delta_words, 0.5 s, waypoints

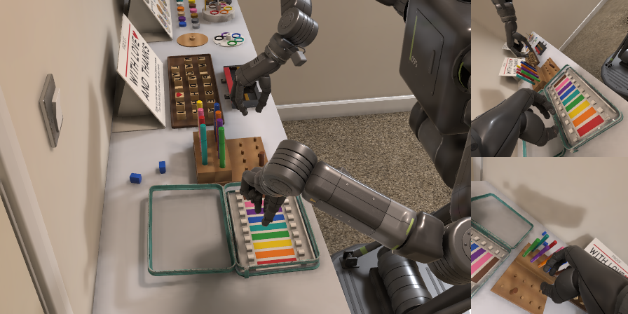R 33 679 1089, -1 100 0, -99 -1 -13, 19, tips 15 30 124, 24 64 126, 6 64 125, -10 40 66, -21 39 59. L 51 717 757, -17 98 -2, 12 0 -99, 20, tips 15 -29 125, 24 -64 125, 6 -64 125, -10 -41 66, -21 -39 60. Base. Camera 851, -1 61 80, 100 1 0

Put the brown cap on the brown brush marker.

R right 28 down 99 near 22 tipaway 0 close 1t500500500i500500500r500500499l500500500 L left 1 close 1t500500500i500500500m500501500r500500500l500500500 B500500500
